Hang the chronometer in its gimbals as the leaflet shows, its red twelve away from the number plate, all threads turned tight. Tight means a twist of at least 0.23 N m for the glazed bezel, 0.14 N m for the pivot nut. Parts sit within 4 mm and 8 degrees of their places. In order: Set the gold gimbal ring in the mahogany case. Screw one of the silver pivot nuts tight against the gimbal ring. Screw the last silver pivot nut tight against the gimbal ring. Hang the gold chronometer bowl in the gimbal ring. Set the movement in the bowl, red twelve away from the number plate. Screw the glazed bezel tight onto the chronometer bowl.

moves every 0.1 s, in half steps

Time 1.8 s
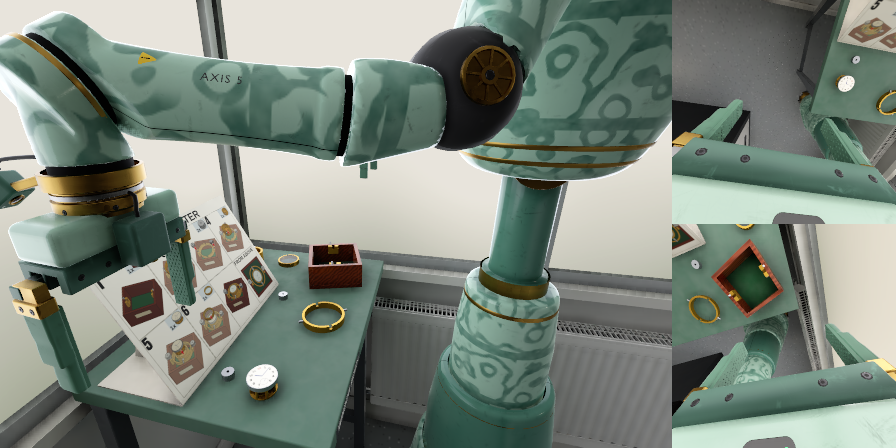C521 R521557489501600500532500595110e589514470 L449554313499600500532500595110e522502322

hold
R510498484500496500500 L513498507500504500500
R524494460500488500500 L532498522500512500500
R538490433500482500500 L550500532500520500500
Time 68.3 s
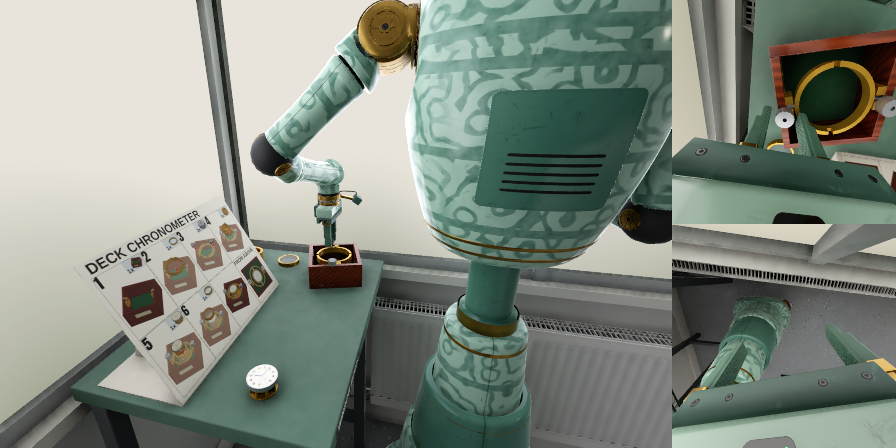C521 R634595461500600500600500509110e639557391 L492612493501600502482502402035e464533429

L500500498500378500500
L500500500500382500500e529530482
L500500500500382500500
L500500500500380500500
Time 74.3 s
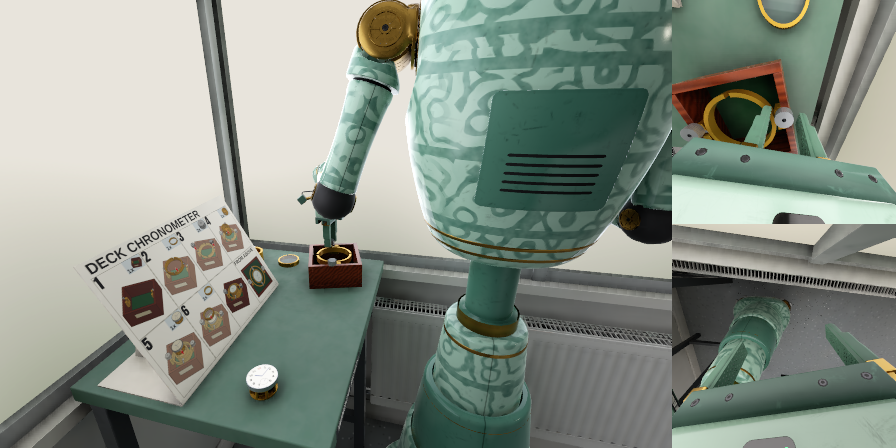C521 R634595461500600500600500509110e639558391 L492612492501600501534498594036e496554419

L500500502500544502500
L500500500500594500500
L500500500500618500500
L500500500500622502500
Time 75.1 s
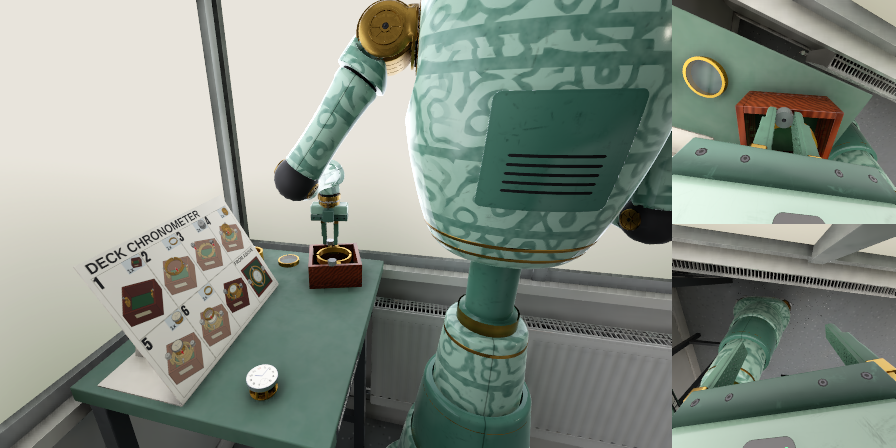C521 R634595461500600500600500509110e639558391 L492612492500600501598500478022e475543422

L500500502500622502500
L500500502500618502500e467472519
L500500502500618502500
L500500502500620500500e473476518
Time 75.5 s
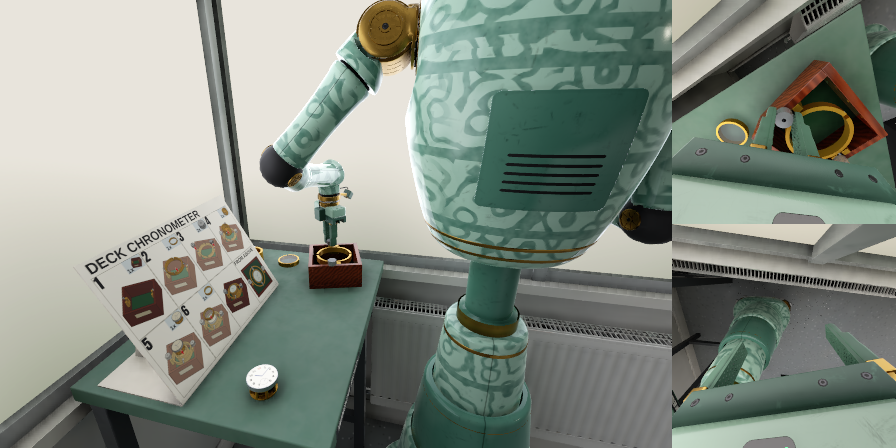C521 R634595461500600500600500509110e639558391 L492612492500600501544501410022e467536427

L500500502500620500500
L500500502501622502500
L500500502502620500500e481476518
L500500502500618500500
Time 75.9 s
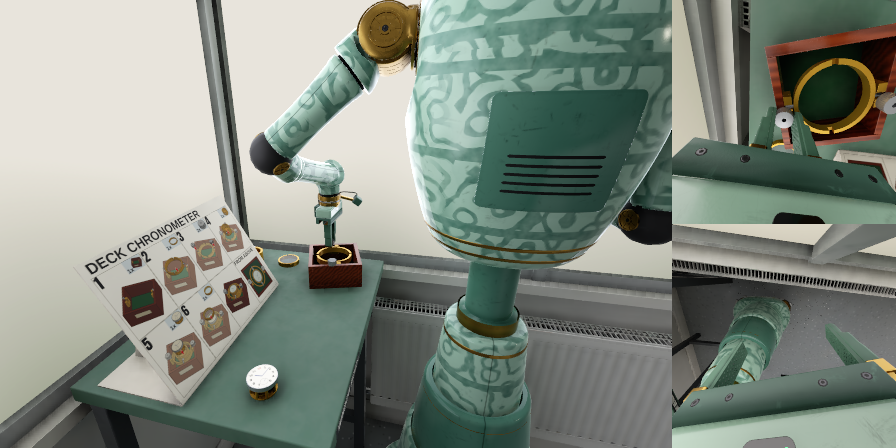C521 R634595461500600500600500509110e639558391 L492612492500600501457501410022e462531431

L500500502500618502500
L500500502500620502500e488482516
L500500502500620500500
L500500502500614500500
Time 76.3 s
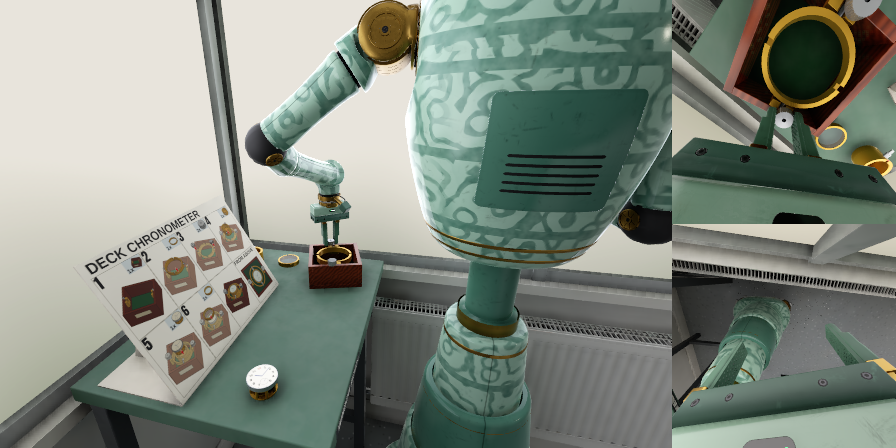C521 R634595461500600500600500509110e639558391 L492612492500600501403500477022e459526435

L500500502500570500500
L500500502500524500500
hold
hold
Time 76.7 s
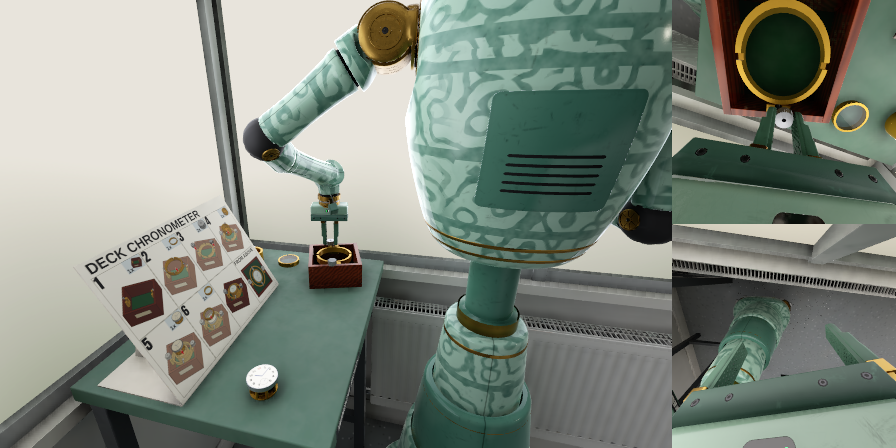C521 R634595461500600500600500509110e639558391 L492612492500600501400500508022e458525436

L500500502500450500513e507512489
L500500502502400500500
L500500502500380500500
L500500498500380500500e515522481
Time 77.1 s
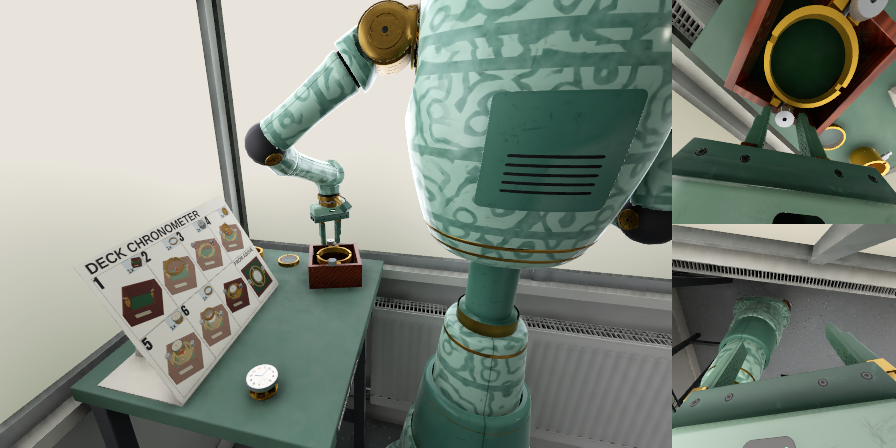C521 R634595461500600500600500509110e639558391 L492612493500600501412501453035e460527434

L500500498500380500500
L500500498500382500500e519526480
L500500500500382500500
L500500500500380500500
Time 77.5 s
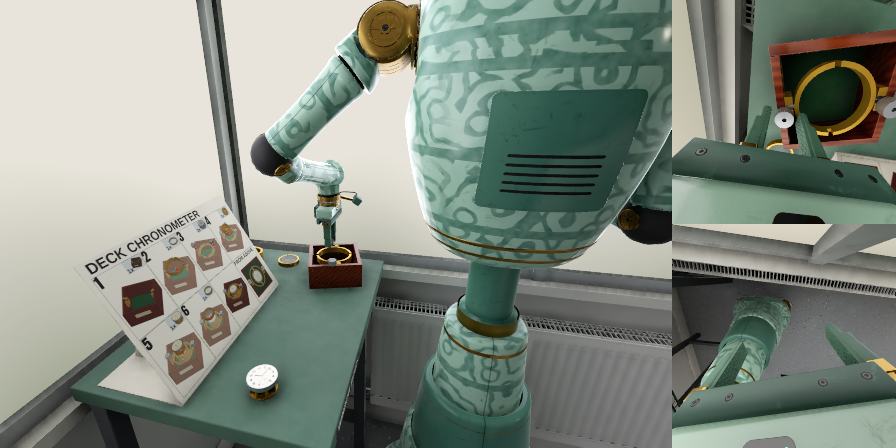C521 R634595461500600500600500509110e639558391 L491612493500600501482501402035e464532429

L500498500500380500500e525526481
L500500498500380500500
L500500498500382500500
L500500500500380500500e535532482
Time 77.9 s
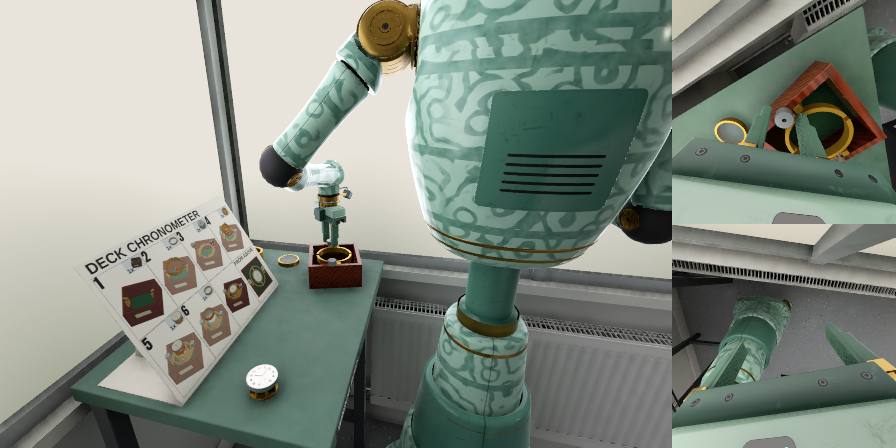C521 R634595461500600500600500509110e639558391 L491612492500600501565501424035e469538425

L500500500500380500500
L502500500500380500500
L502498500500380500500e545532484
L500500500500380500500
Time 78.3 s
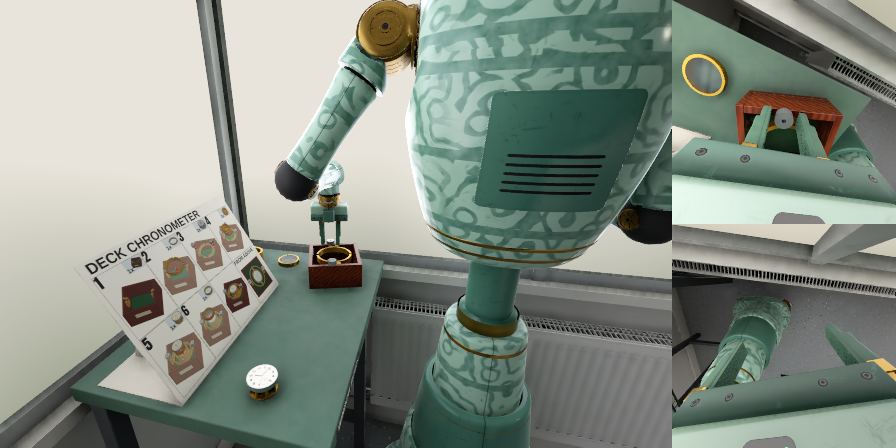C521 R634595461500600500600500509110e639558391 L492612493500600501600500504035e478545421

L500500500500382500500
L502500500500388500500
L500500500500430500500
L500500498500480500477
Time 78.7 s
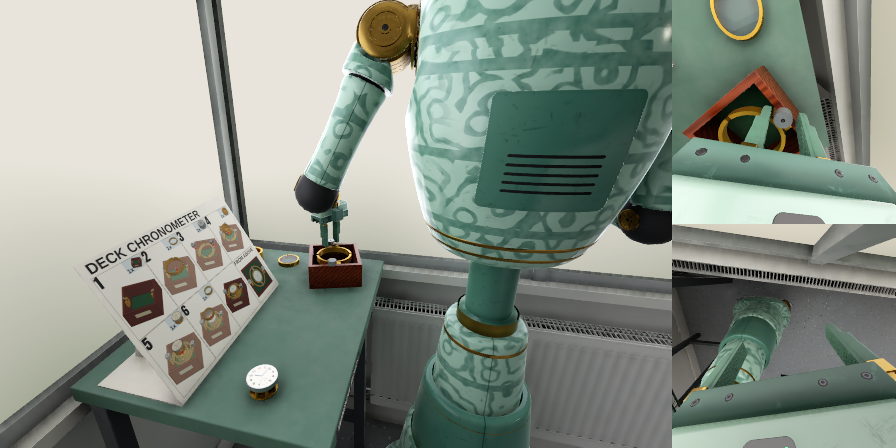C521 R634595461500600500600500509110e639558391 L492612493500600501571499570035e487550420

L500500500500544502500
L500500500500594502500
L500500500500616500500e451472509
L500500500500620500500
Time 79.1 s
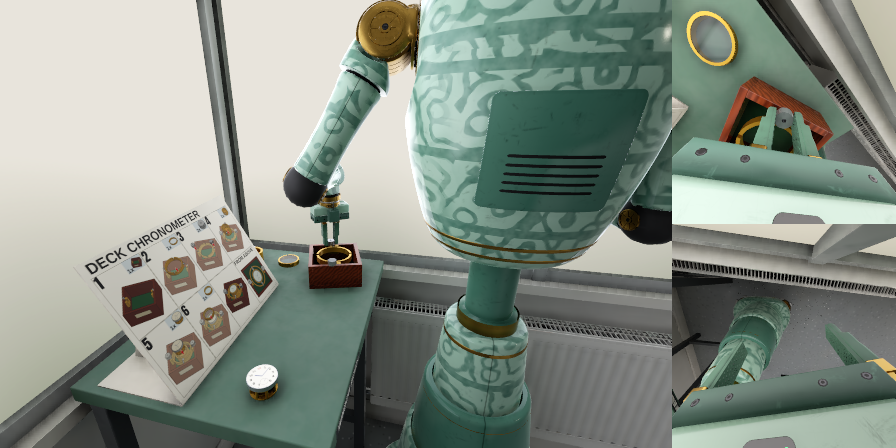C521 R634595461500600500600500509110e639558391 L492612493500600501597500522023e480546421

L500500500500620502500
L500500500500620502500
L500500500500620500500e465472516
L500500500500620502500
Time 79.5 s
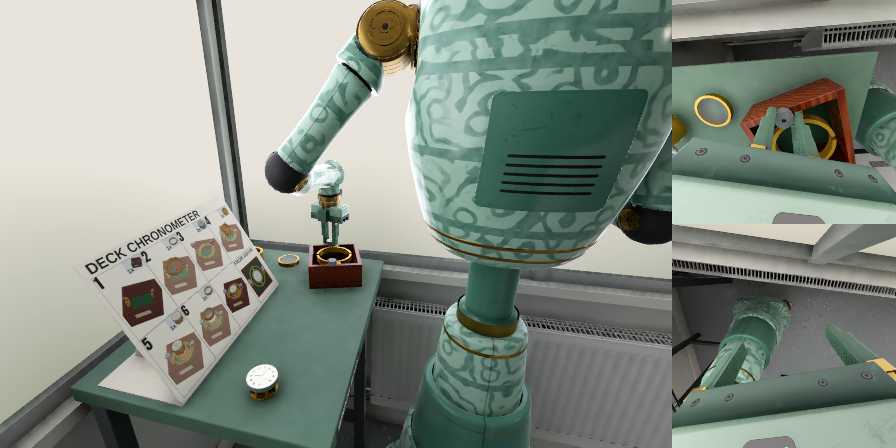C521 R634595461500600500600500509110e639558391 L492612493500600501578500438023e470539425

L500500502500620502500
L500500502500622500500e473472518
L500500502500622500500
L500500502500620502500
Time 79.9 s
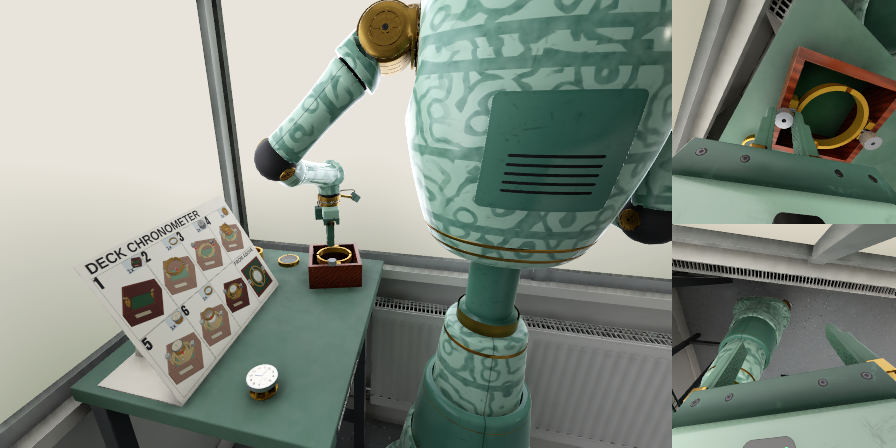C521 R634595461500600500600500509110e639558391 L492612492500600501500501400023e465533429

L500500502500618500500e482478516
L500500502500618500500
L500500502501620502500
L500500502502620500500e486480515
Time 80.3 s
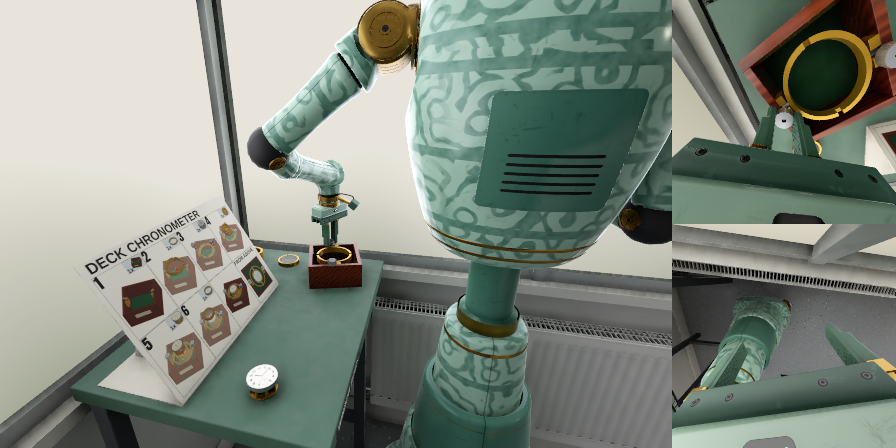C521 R634595461500600500600500509110e639558391 L492612492500600501423501437023e461528433

L500500502500620500500
L500500502500612502500
L500500502500572500500
L500500502500526500500
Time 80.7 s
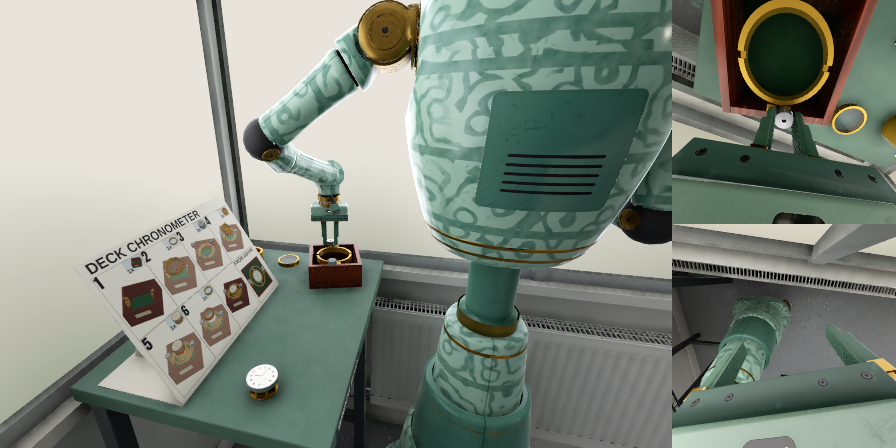C521 R634595461500600500600500509110e639558391 L492612492500600501400500506023e458525436

hold
hold
L500500502500450500513e507512489
L500500502500400500500
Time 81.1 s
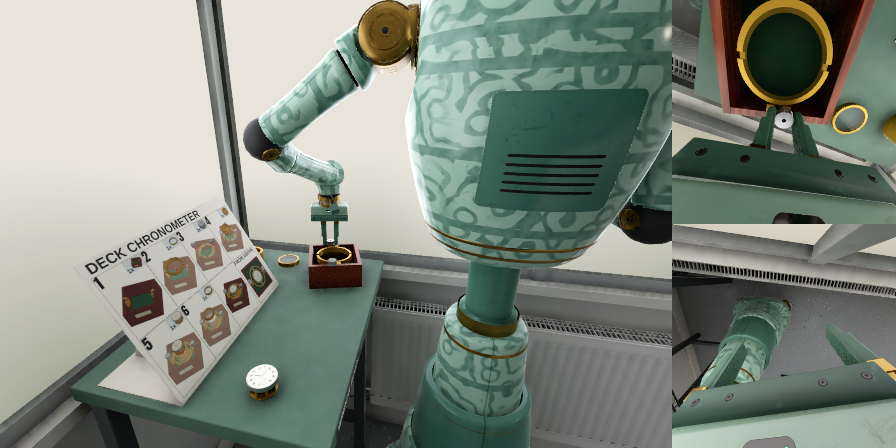C521 R634595461500600500600500509110e639558391 L492612493500600501400500495036e459525436

L500500498500378500500
L500498500500380500500e515522481
L500500498500380500500
L500500498500380500500
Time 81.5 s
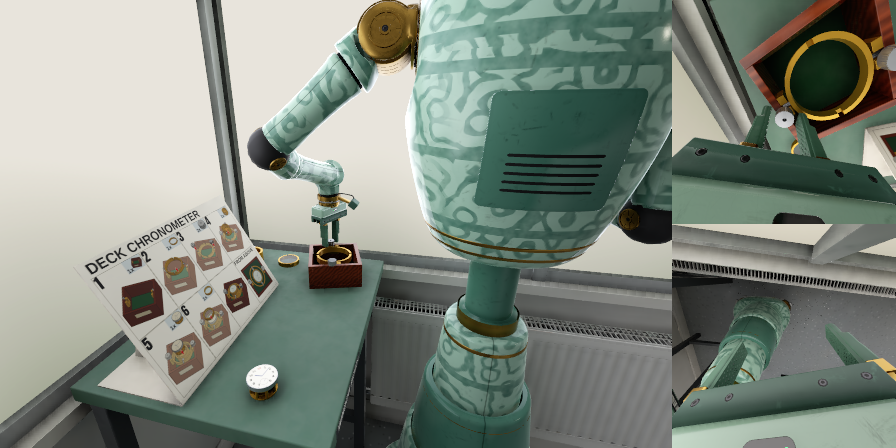C521 R634595461500600500600500509110e639558391 L492612493500600501441501419036e462530432

L500500500500380500500e519526480
L500500500500380500500
L500500500500378500500
L500500500500380500500e529528480
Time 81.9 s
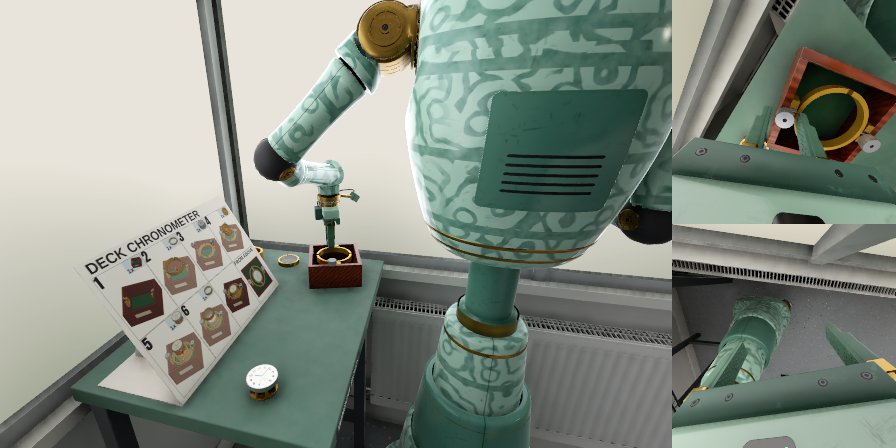C521 R634595461500600500600500509110e639558391 L491612493500600502526501404036e466535428

L500500498500380500500
L500500498500382500500
L502500500500380500500e537532484
L500500500500380500500
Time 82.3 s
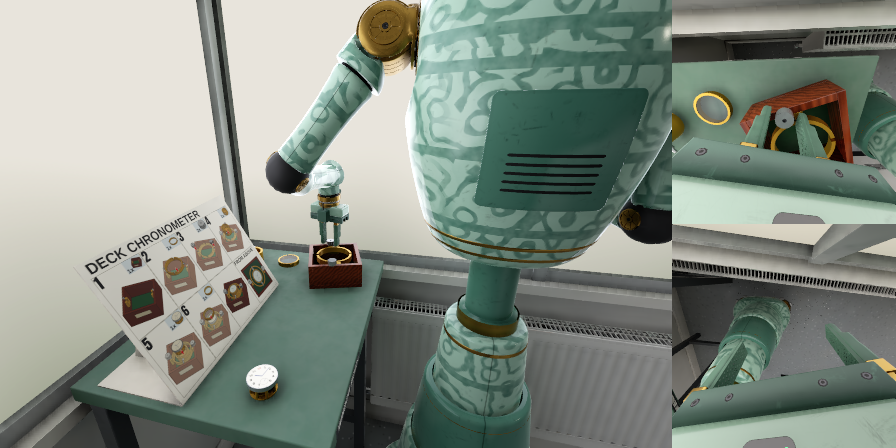C521 R634595461500600500600500509110e639558391 L492612493500600502592500460036e473541423

L500500500500382500500
L500500500500380500500e550532487
L500500500500380500500
L502498499500388500500
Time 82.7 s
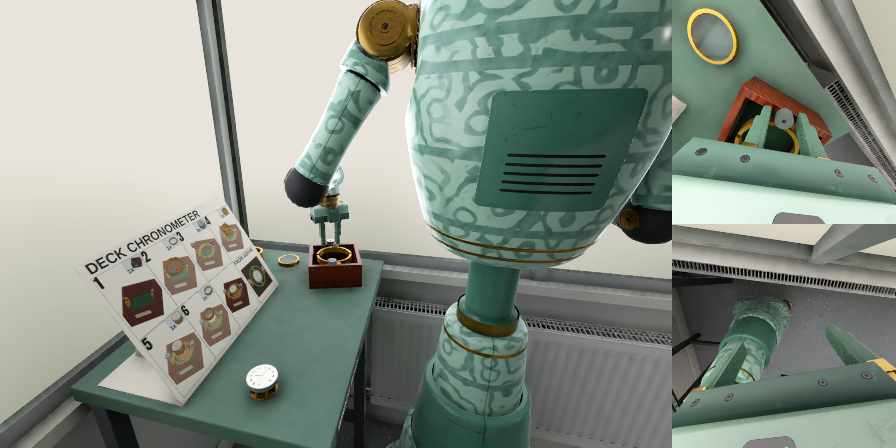C521 R634595461500600500600500509110e639558391 L491612493500600501589499546036e483548420

L502498500500430500500
L500500500500480500477
L498500500500544500500
L500500500500594500500
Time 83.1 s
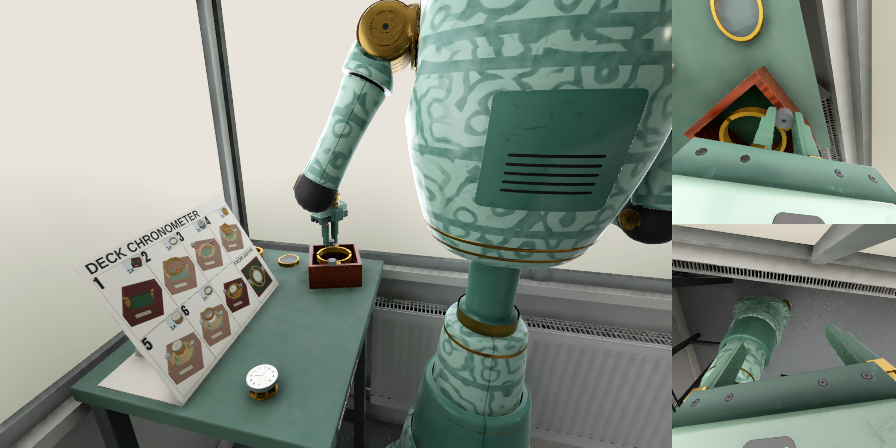C521 R634595461500600500600500509110e639558391 L491612493500600501579499561023e485549420

L500500500500616502500
L500500500500622502500e452472513
L500500500500620500500
L500500500500618500500
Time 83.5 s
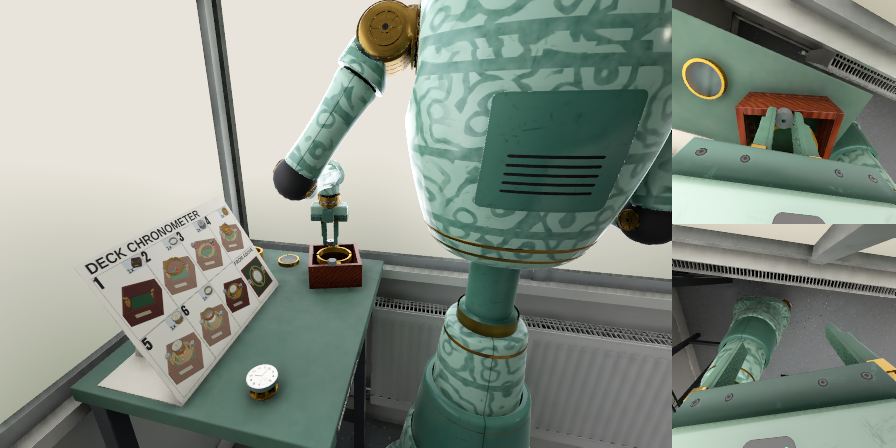C521 R634595461500600500600500509110e639558391 L492612493500600501597500477022e474543423

L500500500500618502500e465470518
L500500500500620502500
L500500500500622502500
L498500500500618502500e475476519
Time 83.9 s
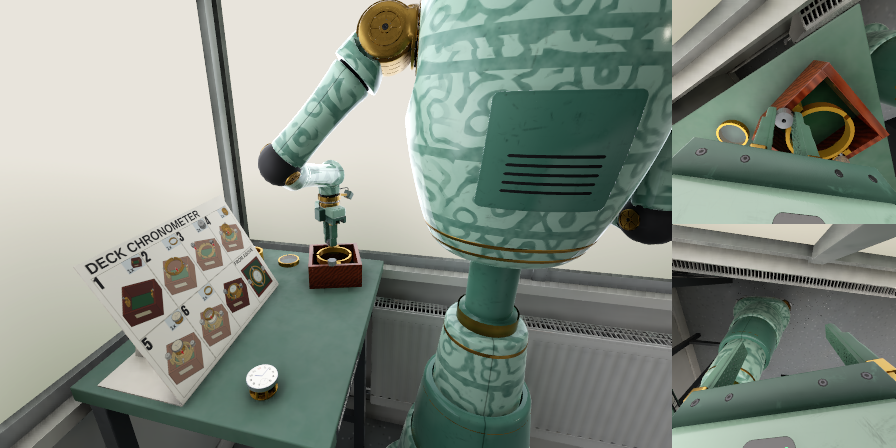C521 R634595461500600500600500509110e639558391 L492612493500600501543501410022e466536427

L498500500500618502500
L498500501500620502500
L498500501500620502500e483478519
L500500502502620500500
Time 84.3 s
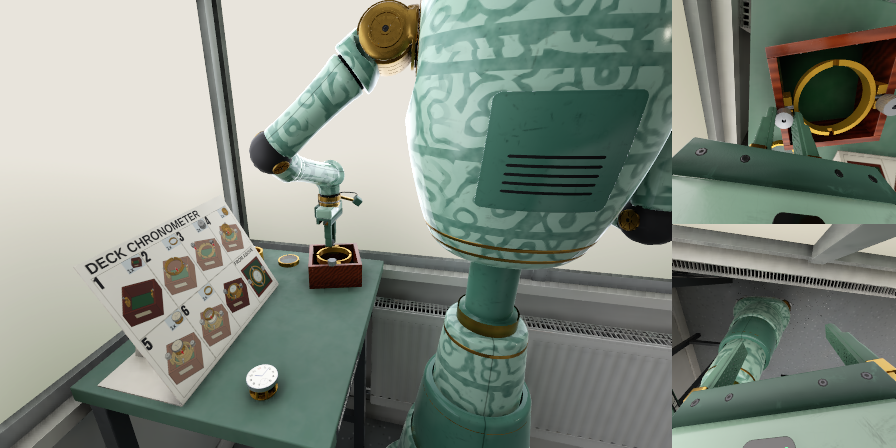C521 R634595461500600500600500509110e639558391 L492612492500600501458501409022e462531431

L500500502502622500500
L500500502500620502500e488482518
L500500502500618502500
L500500502502610500500
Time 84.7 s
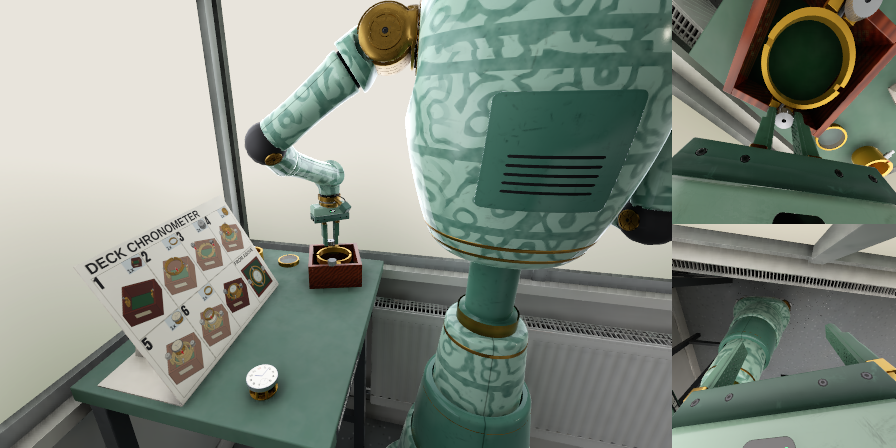C521 R634595461500600500600500509110e639558391 L492613492500600501403500477022e459526435

L500500502502570500500
L500500502500526500500
hold
hold
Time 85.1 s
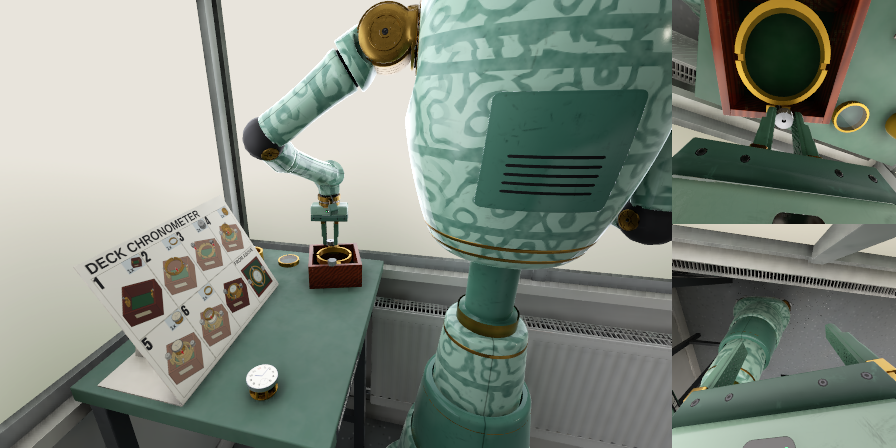C521 R634595461500600500600500509110e639558391 L492613492500600501400500508022e458524437

L500500502502450500513e509512490
L500500502502400500500
L500500500500382500500
L500500500500380500500e514524483
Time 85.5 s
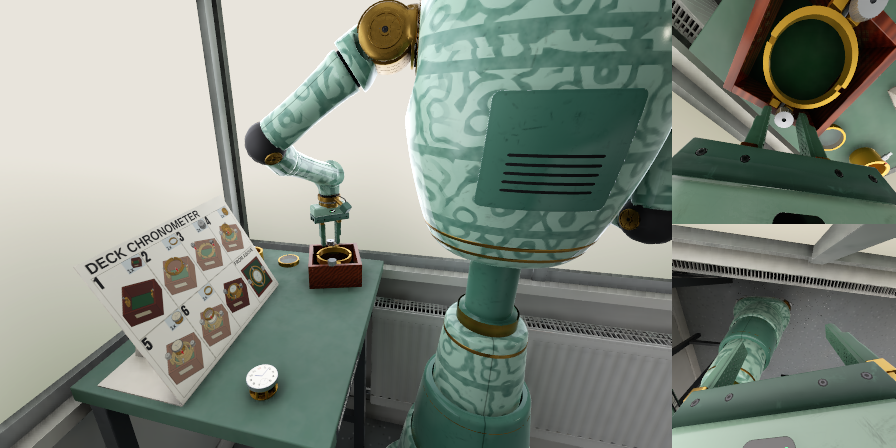C521 R634595461500600500600500508110e639558391 L492613493500600501412501453036e460527434

L500500500500378500500
L500500498500380500500
L500500498500380500500e521524480
L500500500500380500500
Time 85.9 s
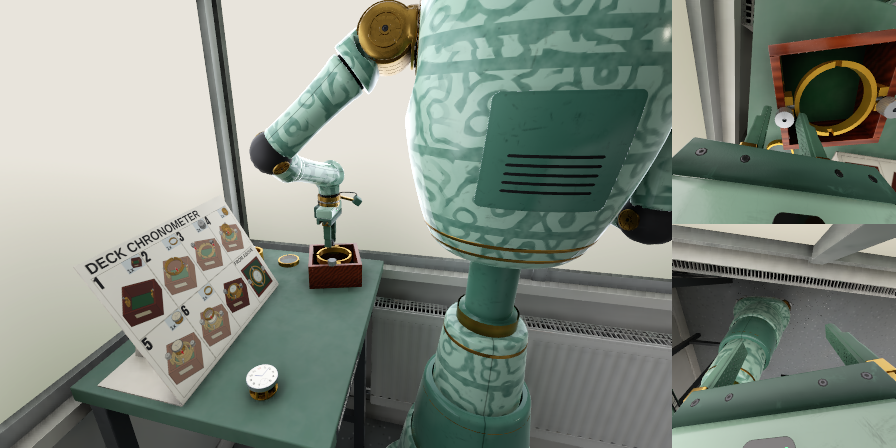C521 R634595461500600500600500509110e639558391 L491613493500600501482501402036e463532430

L502500500500380500500
L500500498500380500500e527530480
L500500498500382500500
L500500500500380500500
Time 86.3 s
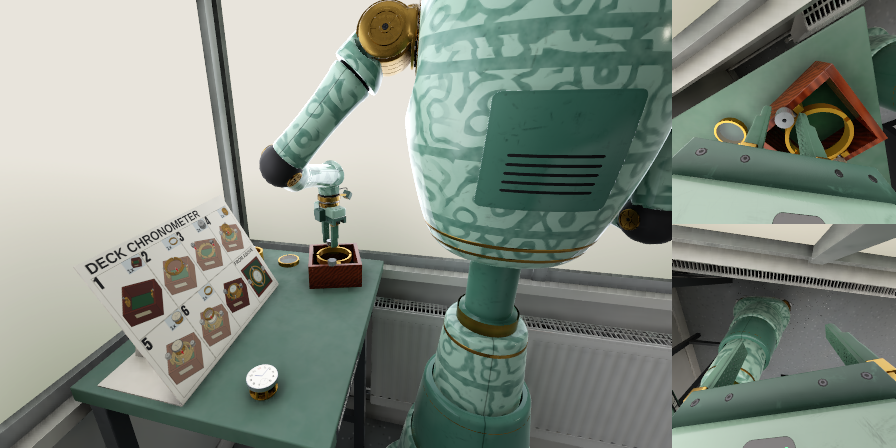C521 R634595461500600500600500509110e639558391 L491613493500600501565501424036e469538426

L500500500500380500500e535530482
L500500500500382500500
L500498500500380500500
L502498500500380500500e549532485
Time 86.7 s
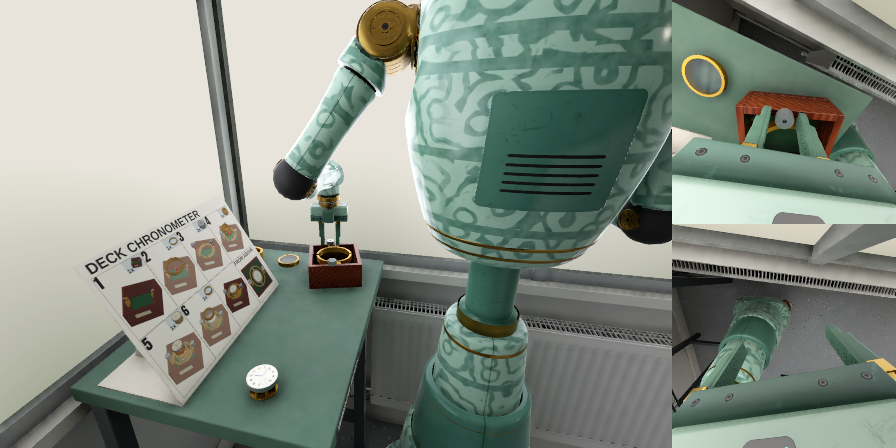C521 R634595461500600500600500509110e639558391 L491613493500600501600500503036e476544422

L502500499500380500500
L500500498500380500500
L500500500500382500500
L502500500500382500500
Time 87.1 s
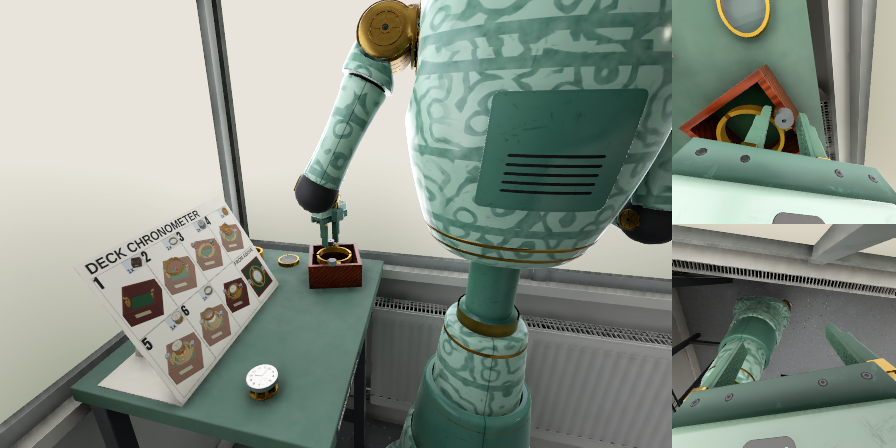C521 R634595461500600500600500509110e639558391 L491612493500600501560499580035e488551419

L502500500500380500500
L500500500500390502500
L500500500500430502500
L500500500500480500464
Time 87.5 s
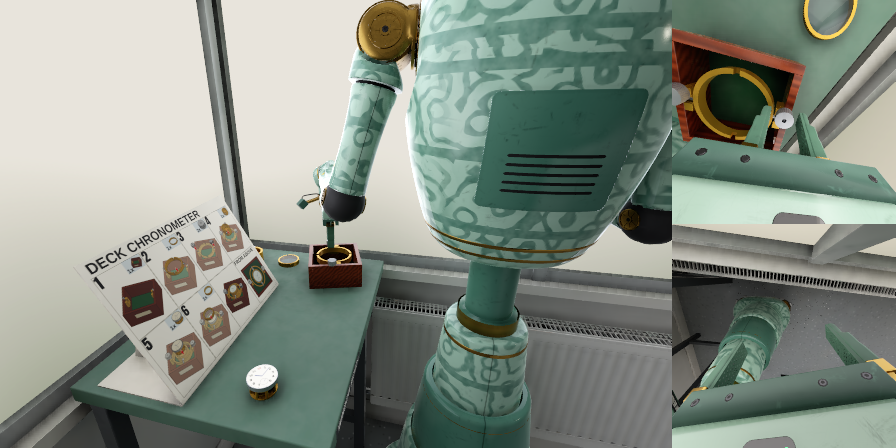C521 R634595461500600500600500509110e639558391 L492613493500600501490499599035e501555420

L500500500500542500500
L498500500500590502500
L498500500500612502500
L498500500500616500500
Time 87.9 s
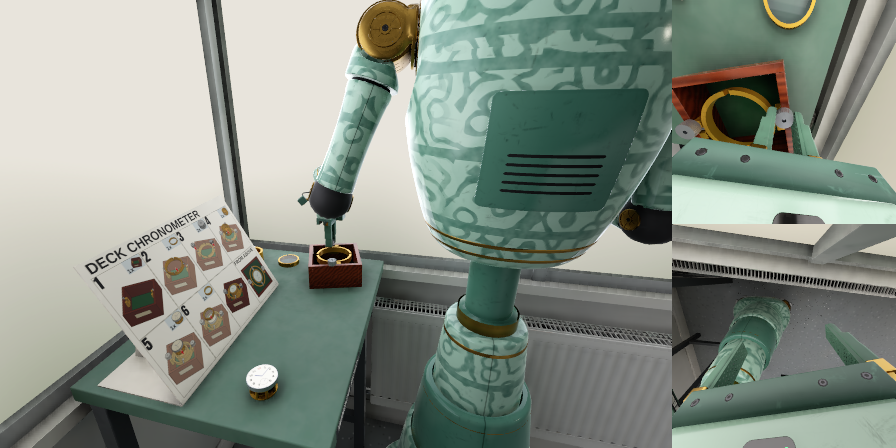C521 R634595461500600500600500509110e639558391 L492613493500600501542499591022e492552419

L500500502500616500500
L500500502500616500500
L500500502500618500500
L500500502501618502500
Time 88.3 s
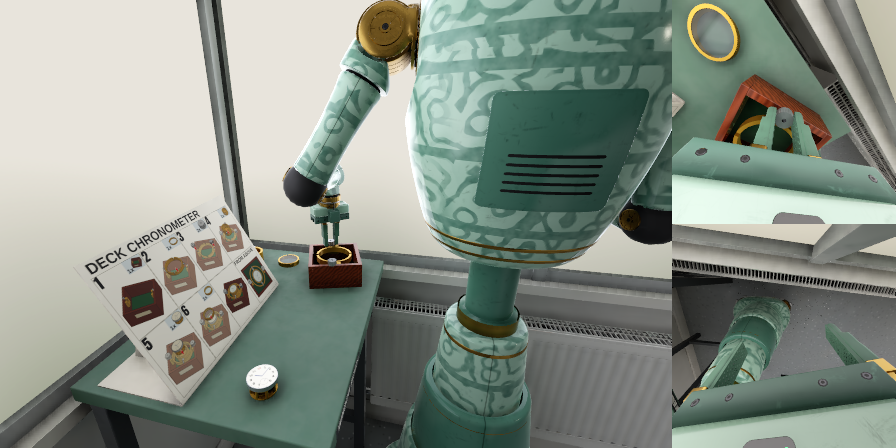C521 R634595461500600500600500509110e639558391 L492613492500600501596500528022e479546421

L500500502502618500500e458472513
L500500502500616500500
L500500502500614502500
L500500502500614502500e469472517
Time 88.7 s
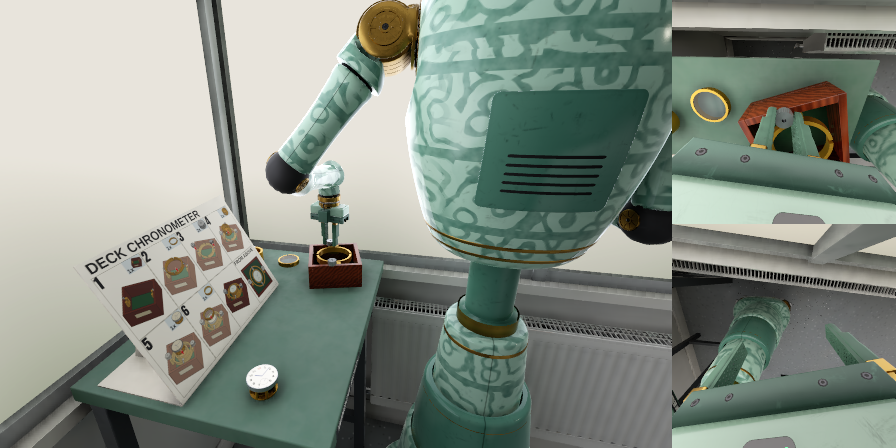C521 R634595461500600500600500509110e639558391 L492613492500600501584501445022e470539425

L500500502500616500500
L500500502500616500500
L500500502501616502500e477476517
L500500502500614502500
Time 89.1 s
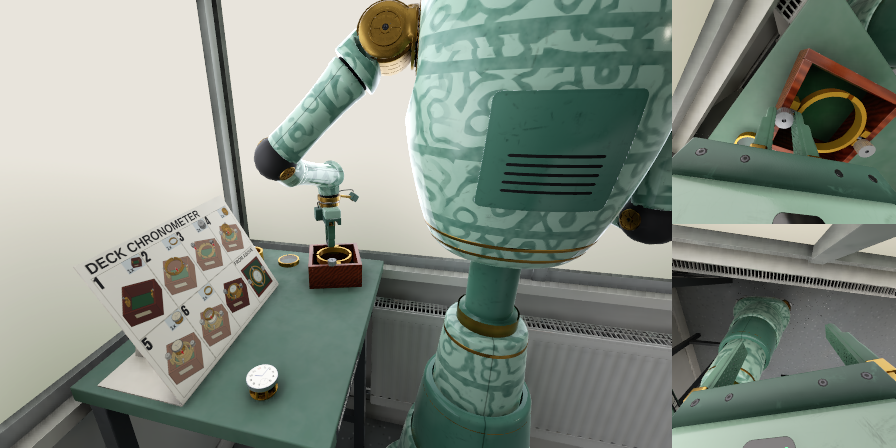C521 R634595461500600500600500509110e639558391 L491613492500600501512501401022e465533429

L500500502500614502500
L500500500500608500500e484482515
L500500500500570500500
hold
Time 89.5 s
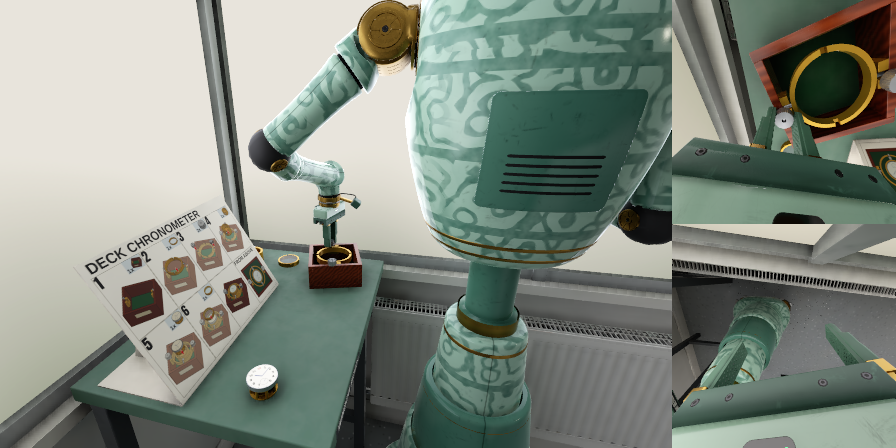C521 R634595461500600500600500509110e639558391 L491613493500600501445501416023e461530432

hold
hold
L500498500500502500513
hold
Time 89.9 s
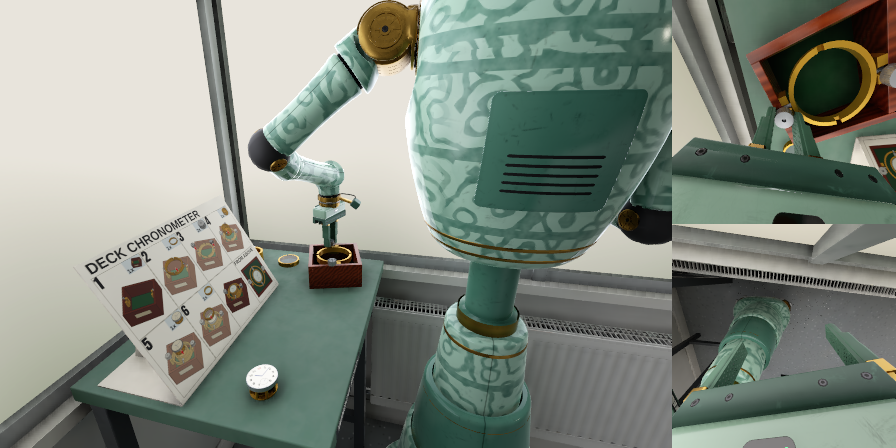C521 R634595461500600500600500509110e639558391 L491613493500600501443501418036e461530432

hold
hold
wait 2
L500480500500490500500
L494462501500474500540
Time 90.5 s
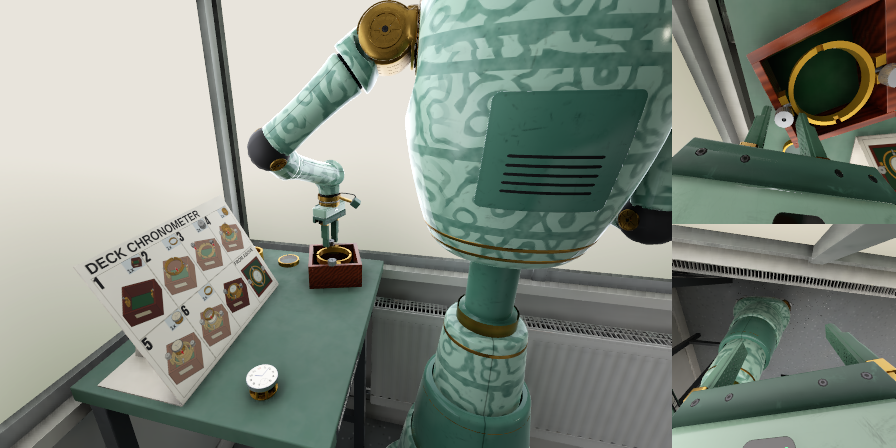C521 R634595461500600500600500509110e639558391 L491611493500600501445501416036e461529432

L469466501500450500540
L442480503498428500539
L417492505498408500500e487482485
L402504506500396502500e494492482
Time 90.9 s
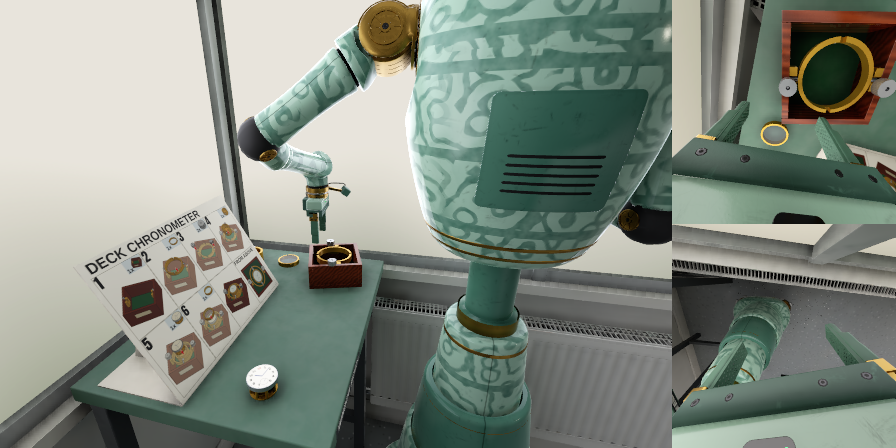C521 R634595461500600500600500509110e639558391 L480606493500600500492500400092e457524430

L396508504500390502500e497496487
L398510505500390502500e499500494
L396510504500388502500e502504500
L398510507500390502500
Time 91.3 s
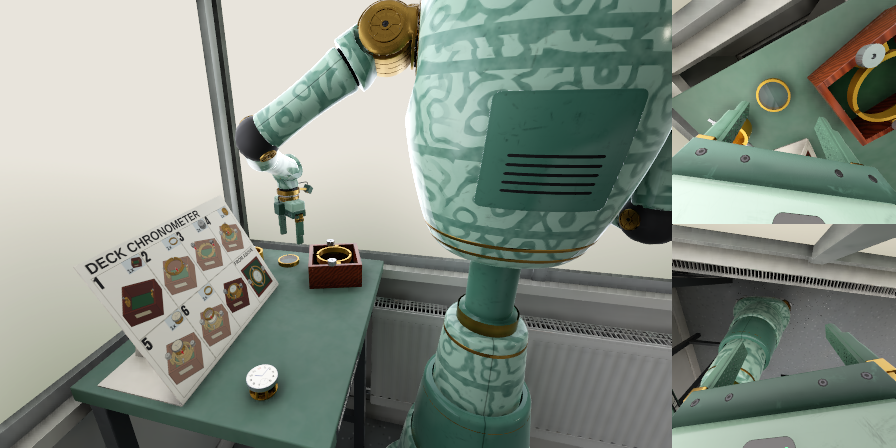C521 R634595461500600500600500509110e639558391 L458608495500600500568500427092e457524429

L398510507501390502500
L400512505501392502500
L406514505500400502500
L419516505500410502500
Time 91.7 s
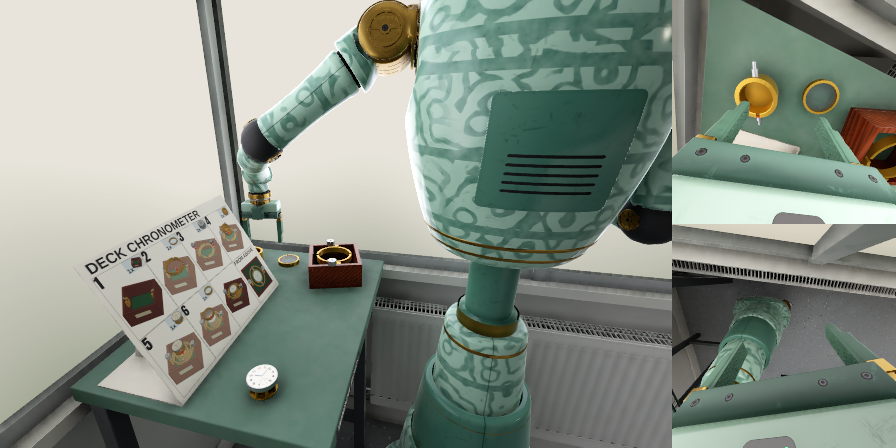C521 R634595461500600500600500509110e639558391 L437611496501600500600499498092e459525434

L444518503500432502500
L467520502501458502500
L485518501501480504500
L496514499
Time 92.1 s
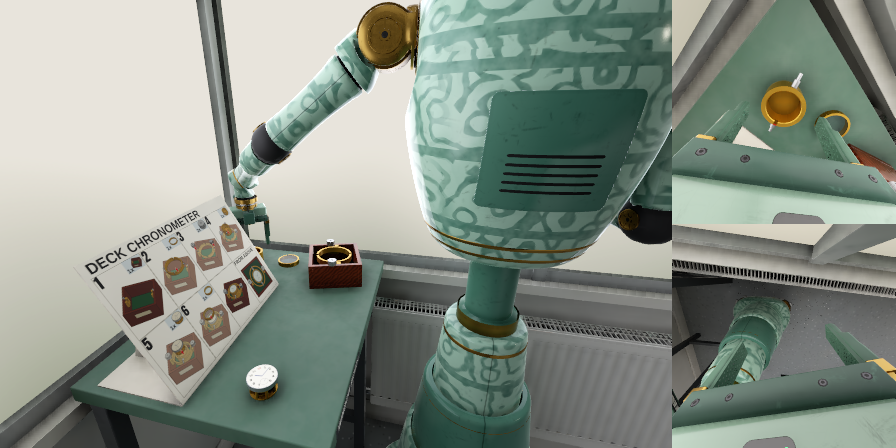C521 R634595461500600500600500509110e639558391 L428615497500600500594500534092e462528441

L500510500500500502500
L500506502
L501504502
L500502500
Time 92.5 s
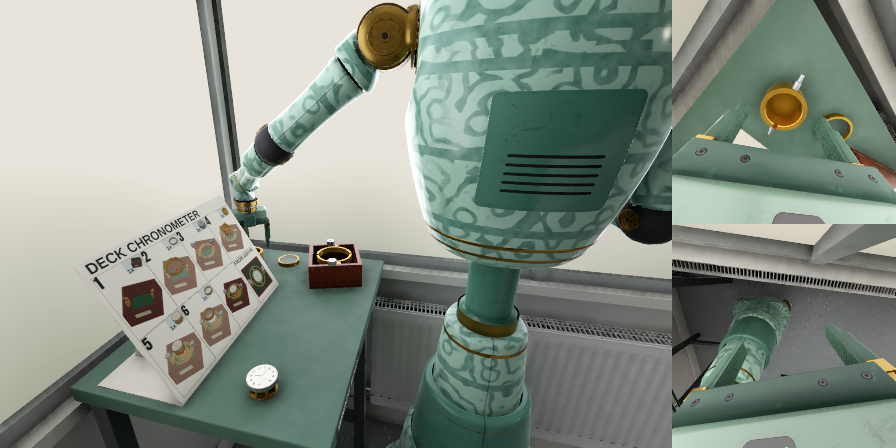C521 R634595461500600500600500509110e639558391 L428617497500600500594500535092e463528443

hold
hold
hold
L500504500
L498508500
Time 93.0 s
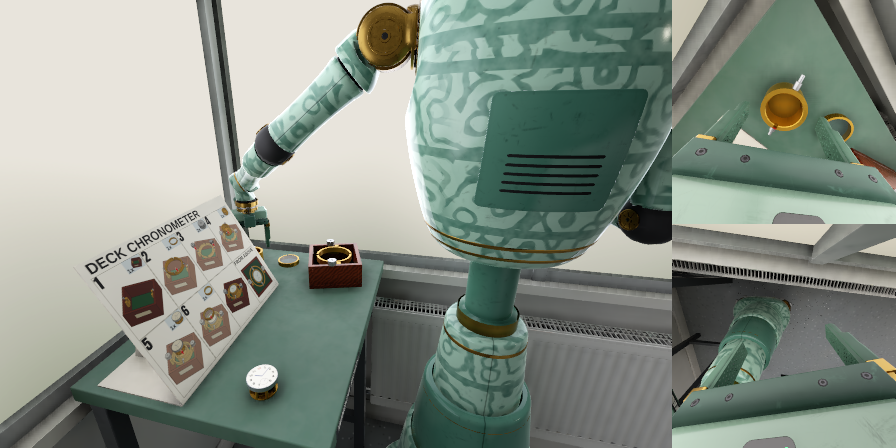C521 R634595461500600500600500509110e639558391 L428617497500600500594500534092e463529443

L500514500502500499500
L500518500
L500516500
L500508500500500502462
